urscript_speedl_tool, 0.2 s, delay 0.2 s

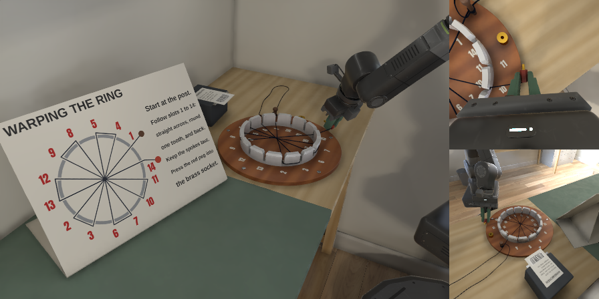R 318 563 973, -12 91 40, 85 -12 51, 15. Camera 598, 1 56 83, 100 -1 0

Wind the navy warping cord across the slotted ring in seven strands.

speedl(in_tool([0.052, 0.039, 0.029, 0.25, 0.08, -0.61]), a=5)
rq_move(255)
